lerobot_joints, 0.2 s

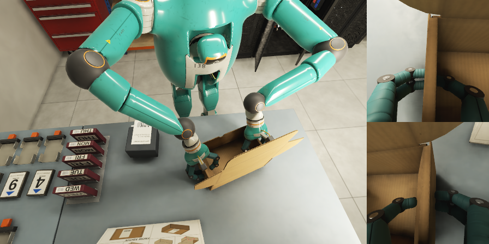R joints 97 52 -116 104 -127 30 -1, 518 -134 28, 42 24 -88, 20 -97 -17, 29, tips 0 -27 129, 12 19 130, -12 19 130. L joints 78 39 -87 103 -134 78 6, 492 94 19, 44 10 -89, 13 -99 -5, 4, tips 0 14 129, 12 -8 130, -12 -7 130. Torso joints 484. Base. Camera 690 -252 717, -52 12 -85, 27 96 -3
{"right_j1.pos": 97.4, "right_j2.pos": 52.4, "right_j3.pos": -116.5, "right_j4.pos": 103.9, "right_j5.pos": -126.8, "right_j6.pos": 30.3, "right_j7.pos": -1.5, "right_grip.pos": 23, "right_thumb_x.pos": 0.0, "right_thumb_y.pos": -27.3, "right_thumb_z.pos": 128.7, "right_index_x.pos": 11.5, "right_index_y.pos": 18.8, "right_index_z.pos": 129.7, "right_middle_x.pos": -11.5, "right_middle_y.pos": 18.7, "right_middle_z.pos": 129.8, "left_j1.pos": 78.2, "left_j2.pos": 39.3, "left_j3.pos": -86.6, "left_j4.pos": 103.0, "left_j5.pos": -133.6, "left_j6.pos": 77.5, "left_j7.pos": 6.2, "left_grip.pos": 3, "left_thumb_x.pos": 0.0, "left_thumb_y.pos": 13.6, "left_thumb_z.pos": 128.8, "left_index_x.pos": 11.5, "left_index_y.pos": -7.6, "left_index_z.pos": 130.4, "left_middle_x.pos": -11.5, "left_middle_y.pos": -7.4, "left_middle_z.pos": 129.9, "t1.pos": 484.0, "forward.pos": 0.0, "left.pos": 0.0, "turn_left.pos": 0.0}

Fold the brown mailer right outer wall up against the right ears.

{"right_j1.pos": 97.7, "right_j2.pos": 52.5, "right_j3.pos": -116.3, "right_j4.pos": 104.1, "right_j5.pos": -126.9, "right_j6.pos": 30.6, "right_j7.pos": -1.3, "right_grip.pos": 6, "right_thumb_x.pos": 0.0, "right_thumb_y.pos": -14.3, "right_thumb_z.pos": 123.7, "right_index_x.pos": 11.5, "right_index_y.pos": 6.4, "right_index_z.pos": 123.4, "right_middle_x.pos": -11.5, "right_middle_y.pos": 6.4, "right_middle_z.pos": 123.5, "left_j1.pos": 77.8, "left_j2.pos": 38.3, "left_j3.pos": -87.6, "left_j4.pos": 102.4, "left_j5.pos": -135.2, "left_j6.pos": 78.0, "left_j7.pos": 7.2, "left_grip.pos": 0, "left_thumb_x.pos": 0.0, "left_thumb_y.pos": 1.3, "left_thumb_z.pos": 121.1, "left_index_x.pos": 11.5, "left_index_y.pos": 3.3, "left_index_z.pos": 124.5, "left_middle_x.pos": -11.5, "left_middle_y.pos": 2.8, "left_middle_z.pos": 124.3, "t1.pos": 483.3, "forward.pos": 0.0, "left.pos": 0.2, "turn_left.pos": 0.0}
